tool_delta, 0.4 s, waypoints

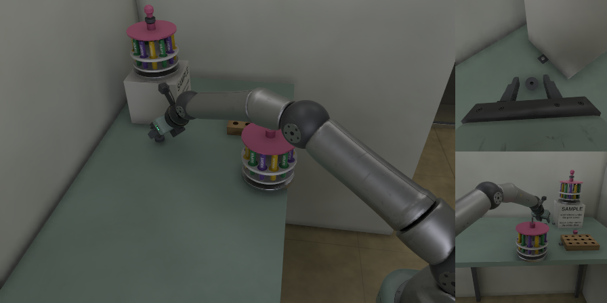R -224 724 1017, -51 71 48, 68 0 73, 50. Base. Camera 767, -1 62 78, 100 2 0

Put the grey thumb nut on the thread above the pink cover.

R483500517
